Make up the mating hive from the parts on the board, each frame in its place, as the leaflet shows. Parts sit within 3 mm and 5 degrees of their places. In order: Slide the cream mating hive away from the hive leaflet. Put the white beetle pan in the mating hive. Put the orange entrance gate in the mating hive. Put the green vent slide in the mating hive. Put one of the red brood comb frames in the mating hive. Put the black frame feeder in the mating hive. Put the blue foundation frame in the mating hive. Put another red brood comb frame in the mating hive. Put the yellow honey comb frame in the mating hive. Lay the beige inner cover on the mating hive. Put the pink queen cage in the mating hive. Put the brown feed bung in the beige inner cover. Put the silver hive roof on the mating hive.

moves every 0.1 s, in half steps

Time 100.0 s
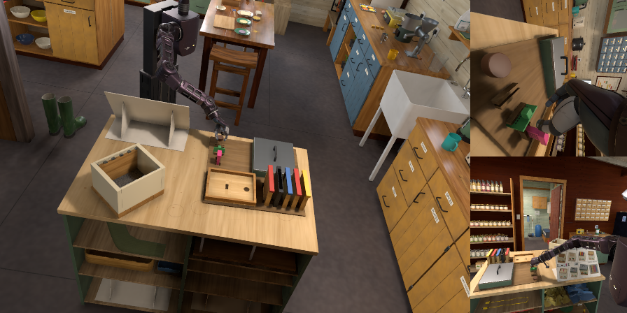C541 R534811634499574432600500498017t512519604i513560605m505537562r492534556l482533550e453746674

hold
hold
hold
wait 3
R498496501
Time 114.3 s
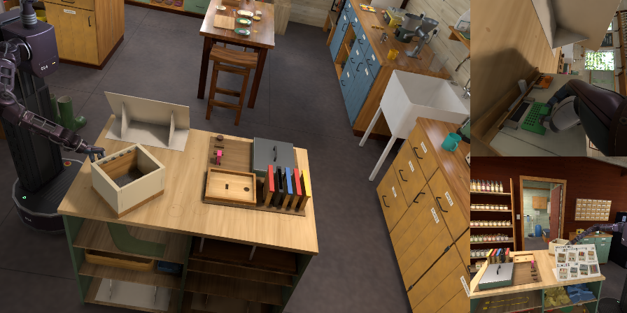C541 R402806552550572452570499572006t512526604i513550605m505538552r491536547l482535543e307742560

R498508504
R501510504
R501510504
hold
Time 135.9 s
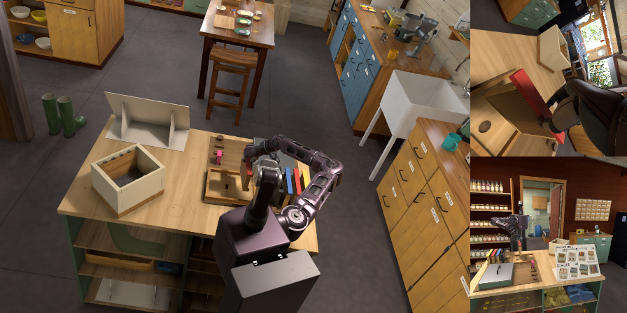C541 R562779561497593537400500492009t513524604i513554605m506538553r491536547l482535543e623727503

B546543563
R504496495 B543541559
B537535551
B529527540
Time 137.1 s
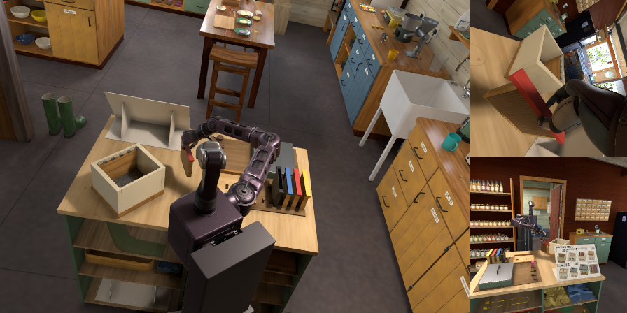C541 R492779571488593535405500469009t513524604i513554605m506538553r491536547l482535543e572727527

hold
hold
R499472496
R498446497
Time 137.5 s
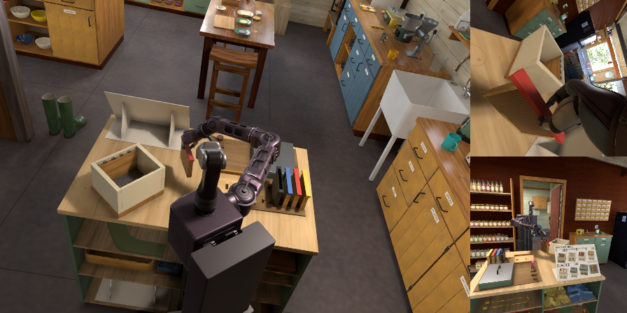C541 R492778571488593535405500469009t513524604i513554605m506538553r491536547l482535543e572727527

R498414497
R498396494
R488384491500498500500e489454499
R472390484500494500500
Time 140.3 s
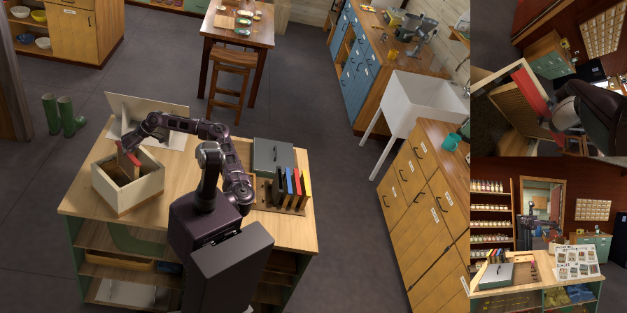C541 R432774542473593524430499429009t514524604i513554605m506538553r491536547l482535543e522727531

R500574497e497538500
R500550497e497530500
R502526496t499511497e496516501
hold
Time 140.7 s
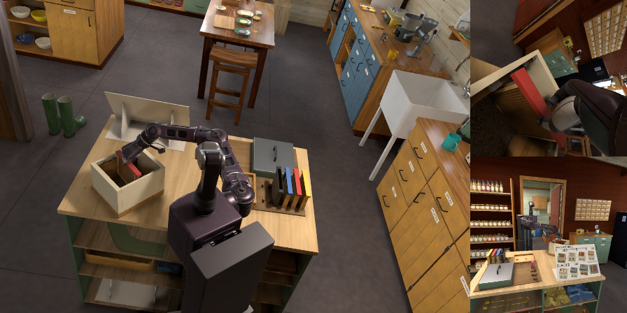C541 R432785542473593525430499429009t514524604i513554605m506538553r491536547l482535543e521733531

R499498496
hold
hold
hold
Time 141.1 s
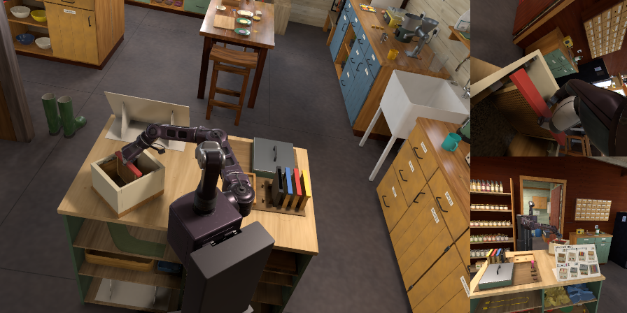C541 R432786542473593525430499429009t513524604i513554605m506538553r491536547l482535543e521733530

R502500496502496499500
R503504498503494498500
R502512496
R500516497
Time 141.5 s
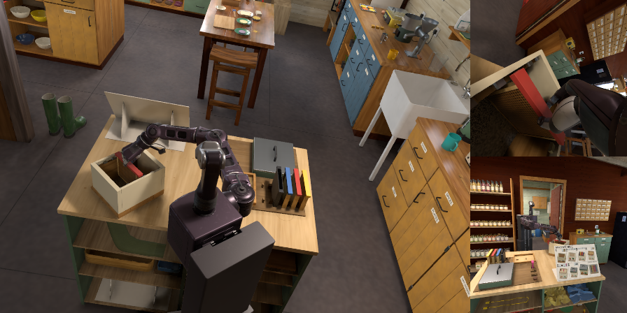C541 R433787542473593525432500427009t513524604i513554605m506538553r491536547l482535543e521734530

R500520497
R500518497
R500512497
hold
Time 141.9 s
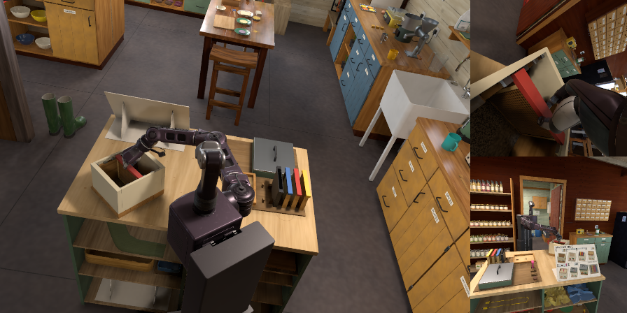C541 R433791542473593525432500427009t513524604i513554605m506538553r491536547l482535543e520737530

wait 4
R499498496
hold
hold
R499500496t500505499i501495499
Rt500499500i500499500
Rt500498500i500502500
Rt500498500i500503500
Ri500502500
hold
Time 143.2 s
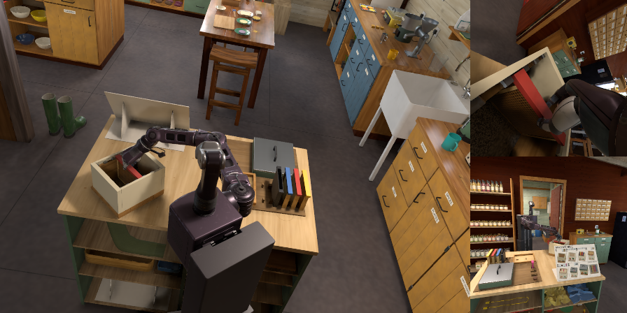C541 R433791541473593525432500427013t513521604i513557605m506538553r491536547l482535543e520737530

R500490497
R500474497
R504456495
R510444487i500501500m500499504r500499503l500499503e516462508
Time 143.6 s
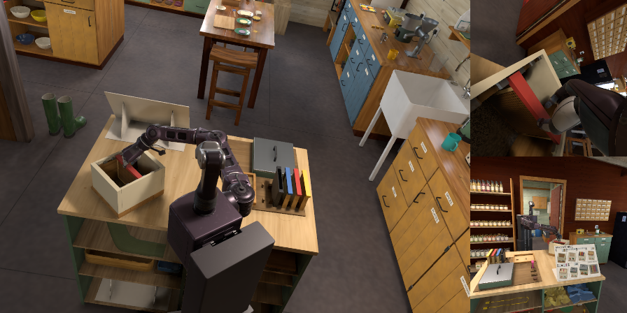C541 R433788541473593525432500427013t513521604i513557606m506538553r491536547l482535543e521734530

R514444482m500500505e522458506
R515454481m500500505r501498504
R512472486m500500505r500499505l501498503
R505486494m500500504
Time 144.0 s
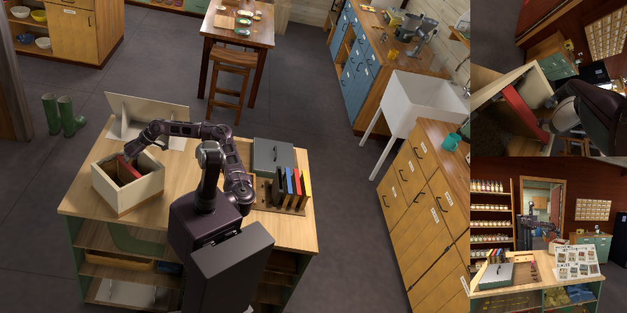C541 R436778538473593525432500427014t513521604i513558606m506537559r492534552l482533547e525727532

Rm500499503l501499502
Rm500500502r500500502l500500501
R499500496l500500501
B499499499
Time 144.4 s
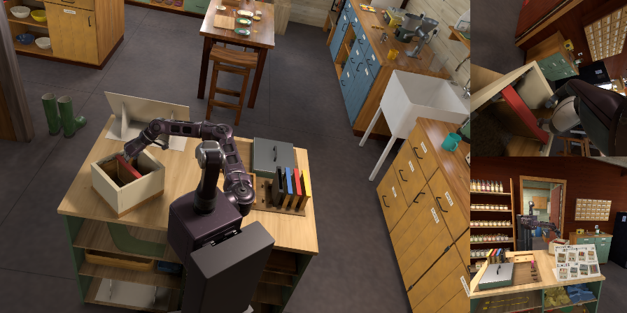C541 R436777538473593525432500427013t513521604i513558606m506536562r492534555l482532549e526727532

Rl500501501 B494495492
B484487478
B472477462
B462470449
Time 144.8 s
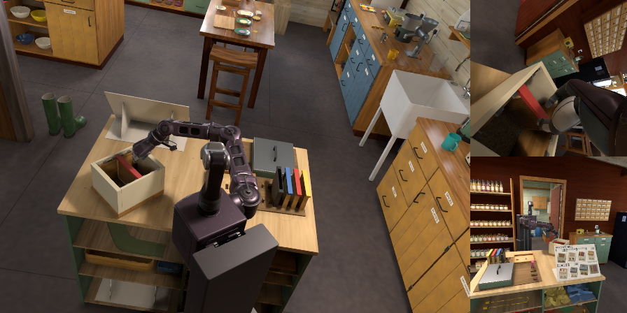C541 R445778540475593526429501430014t513521604i513558606m506537562r492534556l482533550e540727529

B455465439
B452463435
B452462435
B456465440
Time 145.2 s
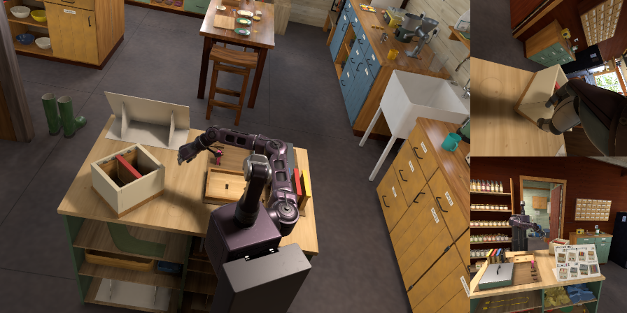C541 R497777544480593531417500445014t513521604i513558606m506537562r492534556l482533550e582727516

B463471449
B473479464
B485488480
hold
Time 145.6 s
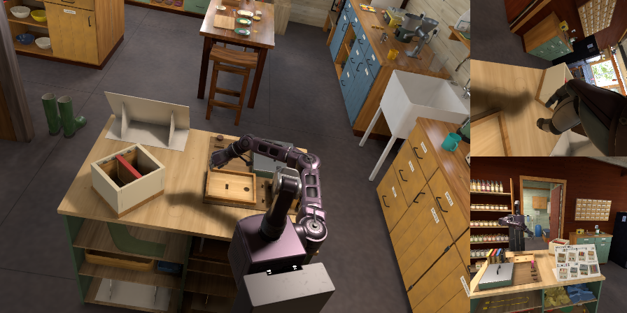C541 R526777540483593533411500454014t513521604i513558606m506537562r492534556l482533550e607727504

hold
hold
hold
hold
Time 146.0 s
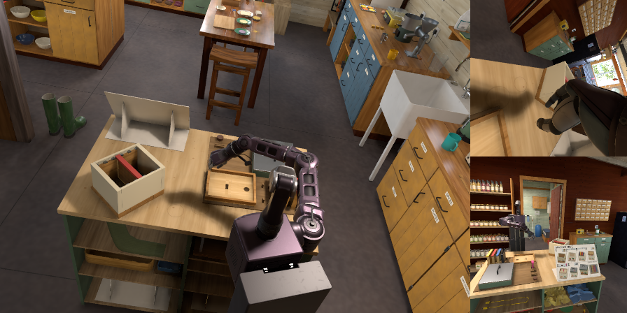C541 R525778541484593533411500454014t513521604i513558606m506537562r492534556l482533550e607727504

hold
hold
hold
hold
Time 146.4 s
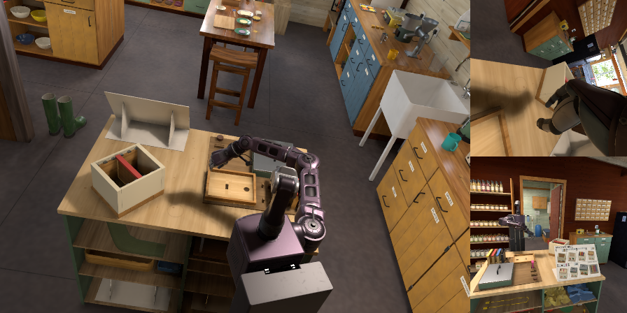C541 R525777541484593533411500455014t513521604i513558606m506537562r492534556l482533550e607727504

hold
R523502500503504500500t500498500i500502500
R549506505503510500500
R580512511504516499500t500498500
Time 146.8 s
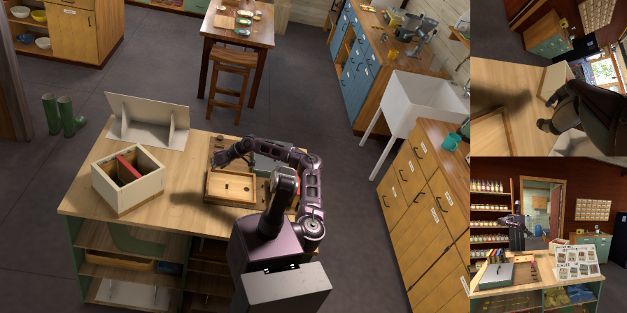C541 R528778542484593534410501456015t513520604i513559606m506537562r492534556l482533550e612727503

R598516515504518499500e578500477
R610518518506520501500e588502470
R612518517506520501500e584502465
R612516517507520499500
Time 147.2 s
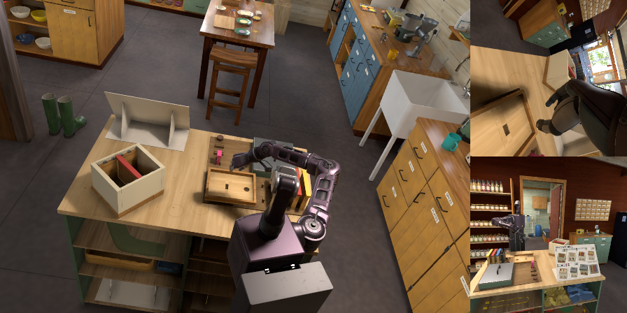C541 R551781546489591540405501470017t513519604i513560606m506537562r492534556l482533550e628728498

R612520517506522498500
R610516518507522499500
R612518517507522499500e564508455
R610516518507520499500
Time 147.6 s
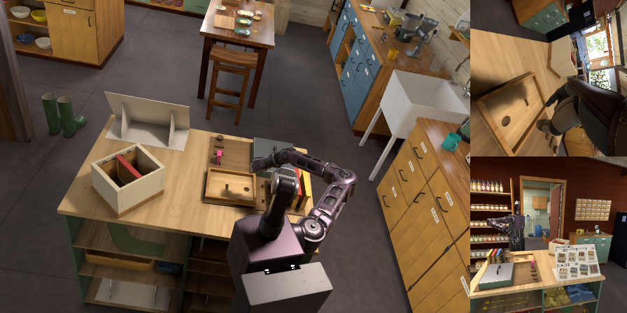C541 R572785550494589544401502483017t513519604i513560606m506537562r492534556l482533550e643730490

R610518518506520498500
R608518518504520499500
R602516517506520501500
R583512512506518501500
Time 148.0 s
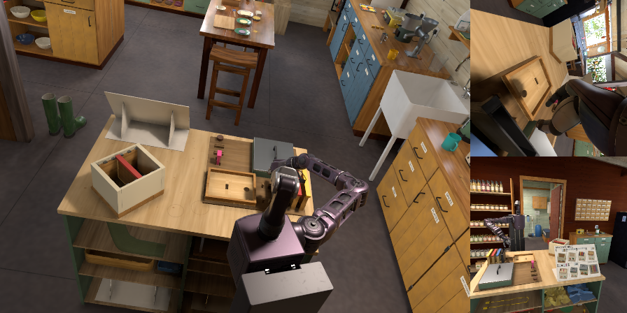C541 R595789555501588548400503497017t513519604i513560606m506537562r492534556l482533550e652733481

R557508509504512499500
R528504504502506499500
R508500501
hold
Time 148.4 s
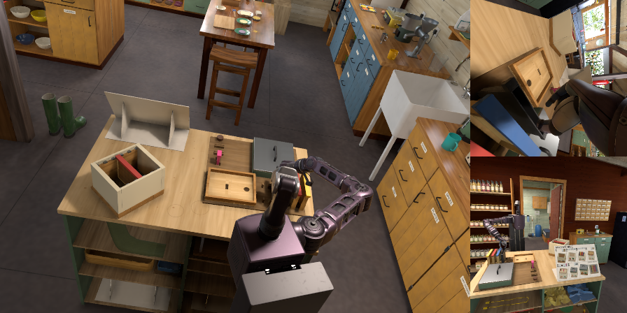C541 R605790557504587550400502505017t513519604i513560606m506537562r492534556l482533550e655734479

hold
hold
R498514504e493502508
R497528512e485506517
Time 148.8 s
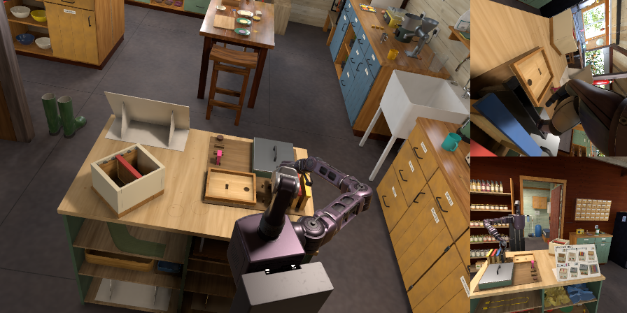C541 R605791557505587550400503505017t513519604i513560606m506537562r492534556l482533550e654734479

R497536512
R497534510
R500532503
R497524500502502499500
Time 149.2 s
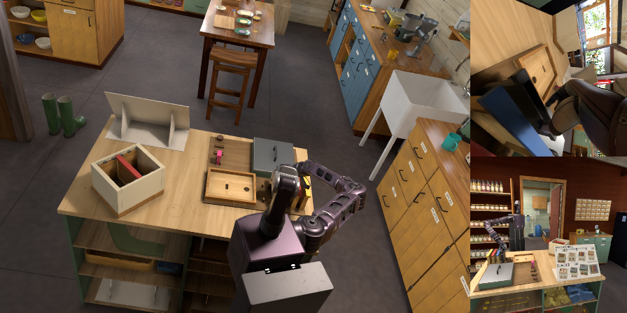C541 R605799560505587550400503505017t513519604i513560606m506537562r492534556l482533550e651737482

R498514497
R498504497
hold
Rt500505500i500494500
hold
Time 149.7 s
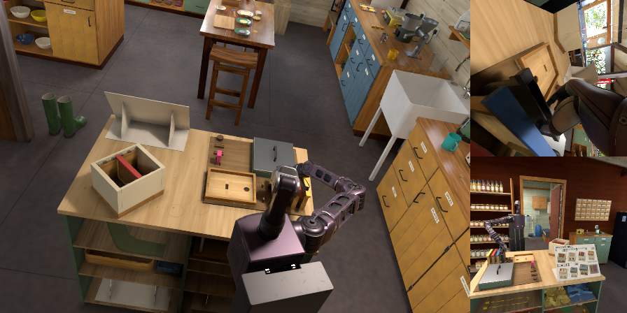C541 R605800560505586550400503506015t513520604i513559606m506537562r492534556l482533550e651738482

Rt500505500i500494500
Rt500504500i501493500
Rt500502500i500495499
Rt500507498i501491497m500500498r500500498l501500498
